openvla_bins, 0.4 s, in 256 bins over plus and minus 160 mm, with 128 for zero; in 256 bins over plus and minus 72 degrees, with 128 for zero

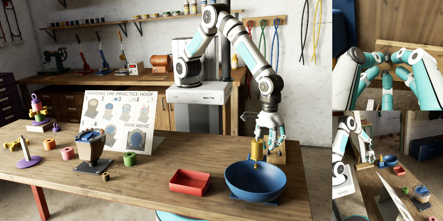R 418 139 1081, 9 94 33, 92 -20 32, 28, tips 0 -22 146, 21 -6 147, 13 18 146, -13 18 146, -21 -7 147. Base. Camera 596, -9 -94 -33

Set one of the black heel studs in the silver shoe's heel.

130 146 135 128 128 128 45 128 128 128 128 128 128 128 128 128 128 128 128 128 128 128 128 128 128
